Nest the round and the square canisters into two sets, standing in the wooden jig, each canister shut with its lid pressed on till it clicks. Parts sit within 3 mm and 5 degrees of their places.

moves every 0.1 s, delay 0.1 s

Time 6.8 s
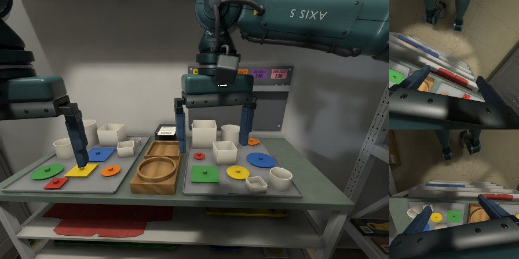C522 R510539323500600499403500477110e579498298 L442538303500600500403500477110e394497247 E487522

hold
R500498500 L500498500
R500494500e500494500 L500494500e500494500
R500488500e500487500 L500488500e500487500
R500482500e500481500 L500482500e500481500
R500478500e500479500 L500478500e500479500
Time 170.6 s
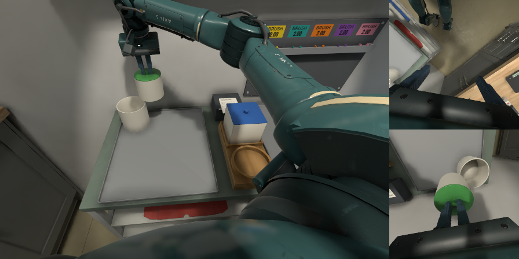C546 R454574392497597523401501483013e518532343 L399528240500600500424500435110e390501172 E460545

R464499497
R478504499501498500500
R490507500
R497506500
hold
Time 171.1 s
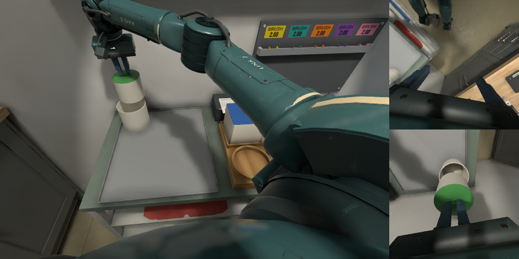C546 R441576391497597523402501480013e505532338 L399528240500600500424500435110e390501172 E460545

R500499500
hold
R500499499
R499500496499500500500
R498502492
R498505490499500500500
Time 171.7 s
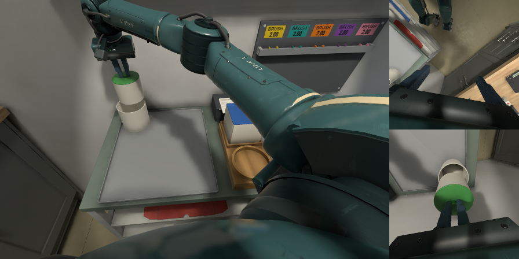C546 R440577390496597523402501480013e505533338 L399528240500600500424500435110e390501172 E460545

R498507491498500501500
R499510494
R500513498
R500518500
R500523500
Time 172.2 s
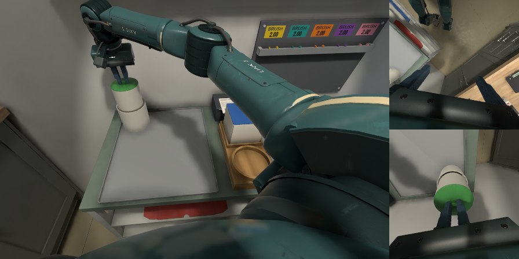C546 R439582387495598521402500480013e507536339 L399528240500600500424500435110e390501172 E460545

R500526500
R500525500
R500525499
R500526499
R500526500
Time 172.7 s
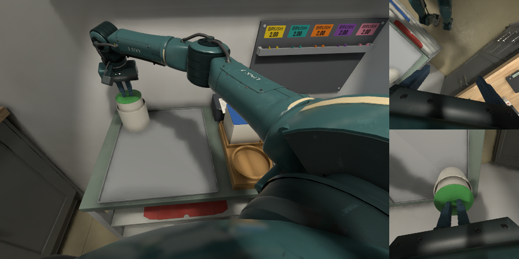C546 R439597387496598521402500479013e507543339 L399528240500600500424500435110e390501172 E460545

R501524500
R500517500
R500510500
R500503499
R500501499
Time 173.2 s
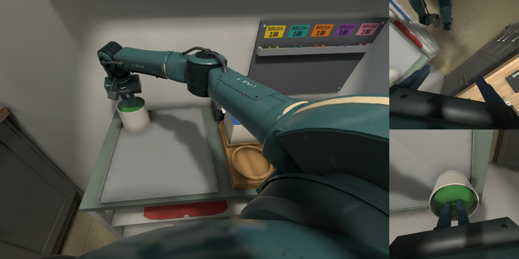C546 R439606387496598521402500479013e507547339 L399528240500600500424500435110e390501172 E460545

hold
hold
R500499500500500500500
R500499500500500500513
hold
hold
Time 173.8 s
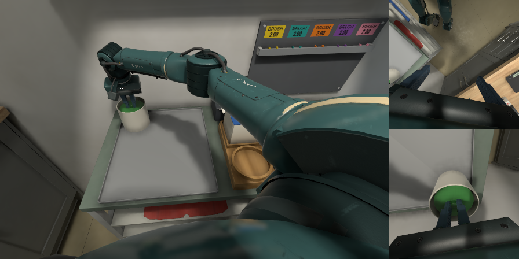C546 R439606387496598521402500479023e507547339 L399528240500600500424500435110e390501172 E460545

hold
hold
hold
R500493500
R501486501
R507479501500501500500
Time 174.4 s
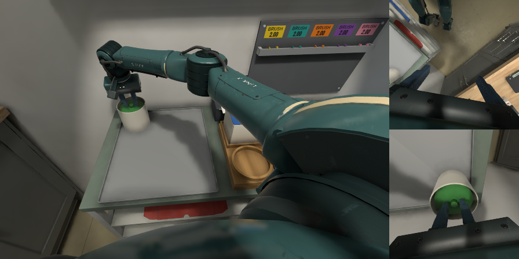C546 R440603387496598521402500479026e507546339 L399528240500600500424500435110e390501172 E460545

R515477502500502500500
R529484505499503500500
R541494507499505500500
R549501508499506499500
R552503508498507499500
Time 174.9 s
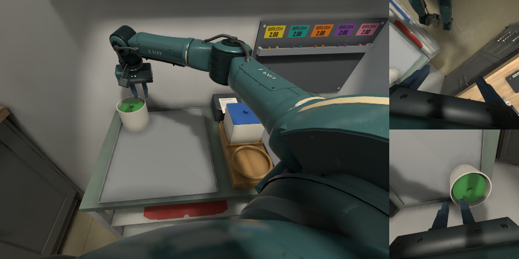C546 R457597390498598521401500486026e525543345 L399528240500600500424500435110e390501172 E460545

R553504508498508500500
R553503509498508500500
R553503508498509500500
R554503508498510500500
R554503507498510499500
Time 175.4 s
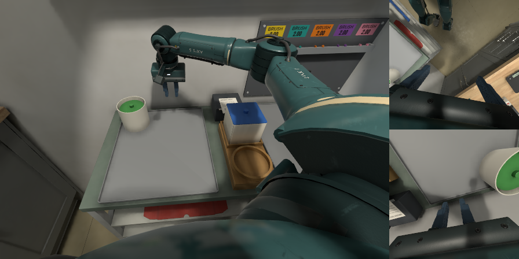C546 R486598394501598518400500503026e550544347 L399528240500600500424500435110e390501172 E460545

R553503505498510499500
R553503504498510500500
R553503503498510500500
R553503502498511500500
R554503501498512500500
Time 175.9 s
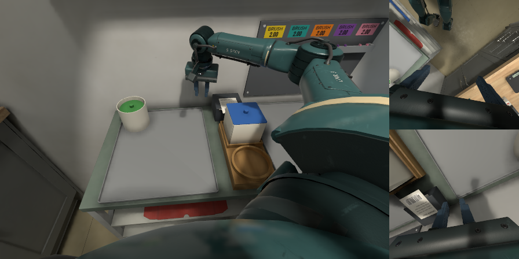C546 R515600396504599515402501522026e571543341 L399528240500600500424500435110e390501172 E460545

R554503500498512501500
R553503499498511501500
R554503497498511500500
R554503496498512500500
R554503495498512501500
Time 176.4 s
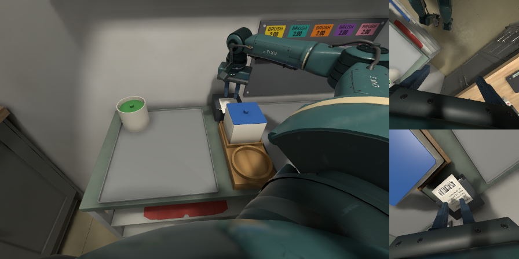C546 R544601395506599510410501543026e588542331 L399528240500600500424500435110e390501172 E460545

R553503494498512501500
R553503493498512501500
R553503492498512501500
R553503490498511501500
R552503489498511501500
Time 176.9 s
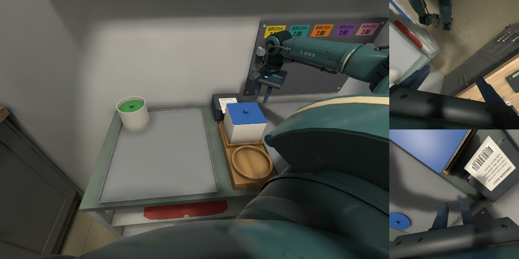C546 R573603391505600506421500562026e600538320 L399528240500600500424500435110e390501172 E460545

R552503488498511501500e517496479
R552503487498511501500e514498481
R552502486499510501500e513496481
R551503485499510501500e512496480
R551503484499510501500
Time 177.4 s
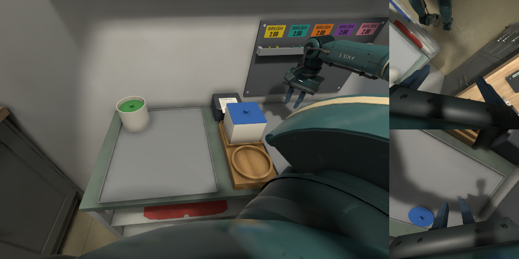C546 R601604383503600502435501576026e608536309 L399527240500600500424500435110e390501172 E460545

R551503483499509501500
R551503483499508500500
R551503483499508500500
R550505483499508501500
R547509484499507501500e501504497
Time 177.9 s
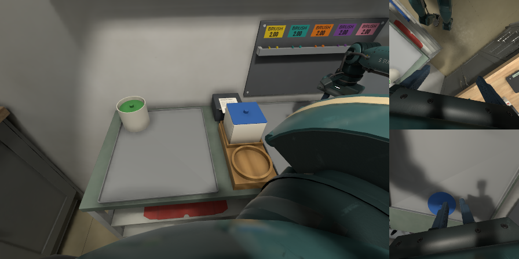C546 R628606374501600500448501586026e611534303 L399527240500600500424500435110e390501172 E460545

R537518488500506500500e500508502
R525526492500505500500e498510508
R513524496e497507509
R505518499500501500500e497505507
R501509500500501500500e498503504
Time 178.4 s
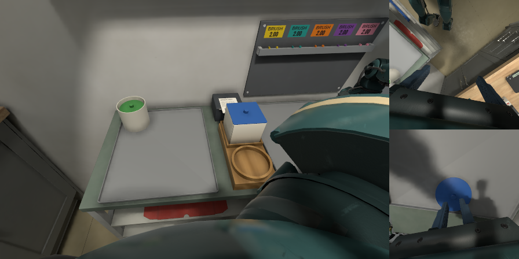C546 R641617369500600499455501589026e610538305 L399527240500600500424500435110e390501172 E460545

hold
R499500500
hold
R500501500
R500506500
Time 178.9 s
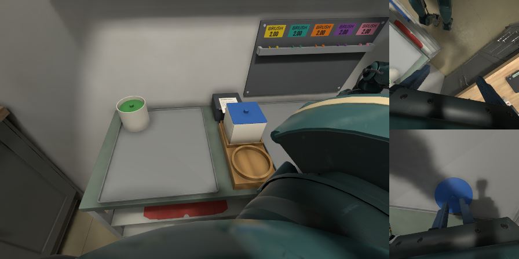C546 R641617369501600499455501589026e610539306 L399527240500600500424500435110e390501172 E460545

R499512500
R499515499
R500515499
R500513499
R500509500
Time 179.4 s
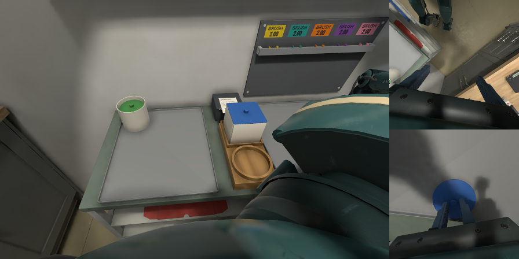C546 R640624369500600499455501589026e608540308 L399527240500600500424500435110e390501172 E460545

R500505500
R500503500
hold
hold
R500500500500500500473
hold
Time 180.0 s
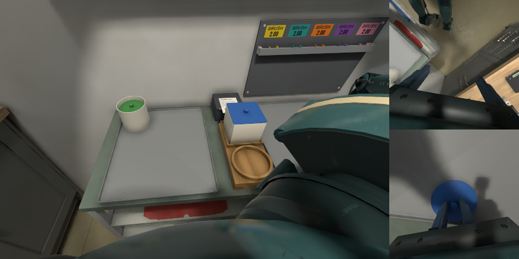C546 R640626369500600499455501589026e608541309 L399527240500600500424500435110e390501172 E460545

hold
hold
hold
hold
R500499500
R500493500
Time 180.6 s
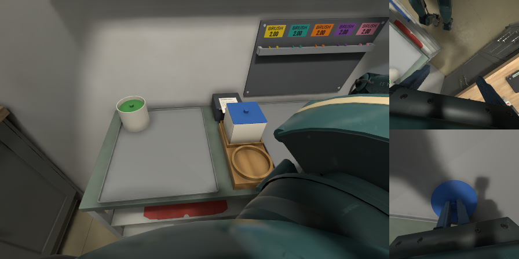C546 R640626369500600499455501589014e608541309 L399527240500600500424500435110e390501172 E460545

R500486500
R500473499
R500461500
R499452500
R496449500e506489486
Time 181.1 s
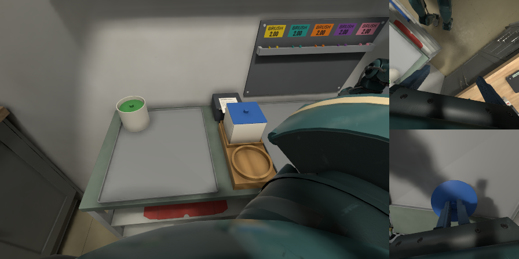C546 R640609369501600500455501589014e611536303 L399527240500600500424500435110e390501172 E460545

R489449501e505490487
R480453503e503489490
R468461504e502490493
R457471505e501493495
R450483506e500495500
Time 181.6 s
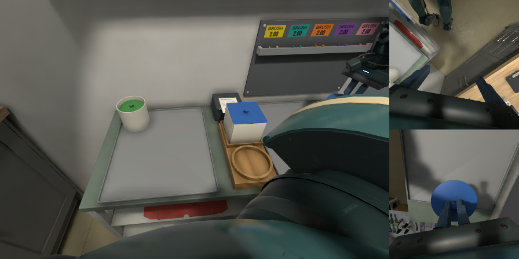C546 R627586371501600500455501589014e613530298 L399527240500600500424500435110e390501172 E460545

R448491506e499498503
R446496507e498502506
R446498506
R446498507
R446497507
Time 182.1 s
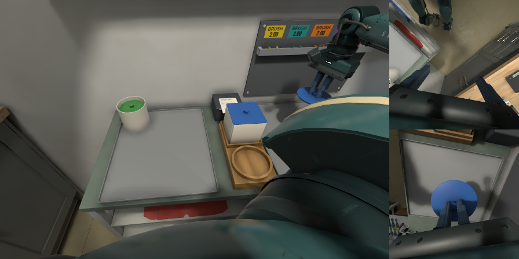C546 R598584375501600500455501589014e611531301 L399528240500600500424500435110e390501172 E460545

R446497507
R447498506
R447498506
R447497507500501500500
R447497507
